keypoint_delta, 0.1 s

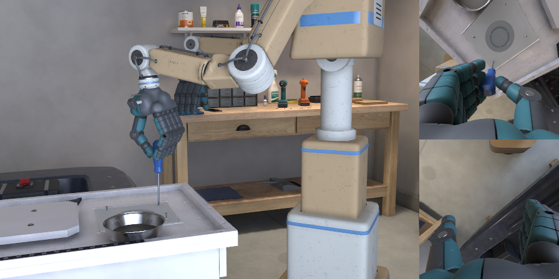R -63 179 2004, 0 100 0, -47 0 -89, 156, tips 0 -96 181, 43 93 184, 14 93 184, -14 93 184, -43 93 184. L -155 240 1328, 9 100 -1, -93 9 37, 19, tips 0 27 179, 43 -19 184, 14 -19 184, -14 -19 184, -43 -18 184. Camera 415, 0 16 99, 100 2 0

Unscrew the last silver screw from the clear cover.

R500500500 L500502500514498494487501507t500479493i500510496m500510497r500510497l500510497
